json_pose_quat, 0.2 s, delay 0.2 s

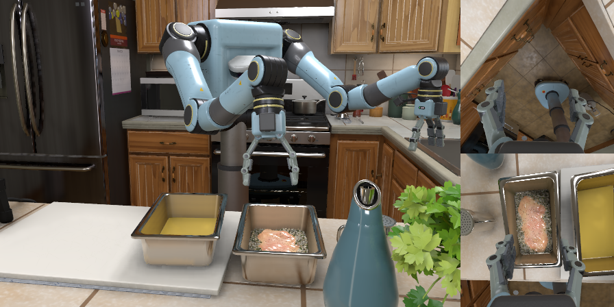R 632 -375 145, 23 -15 -96, -71 -71 -6, 80. L 614 241 141, 0 0 -100, 0 -100 0, 104. Camera 1259 -935 386, -79 58 -21, 59 81 0
{"right": {"position": [0.632, -0.375, 0.145], "rotation": [0.023, 0.913, -0.383, 0.137], "gripper": 0.080}, "left": {"position": [0.614, 0.241, 0.141], "rotation": [0.000, -1.000, 0.000, 0.000], "gripper": 0.104}}

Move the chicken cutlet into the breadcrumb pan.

{"done": true}
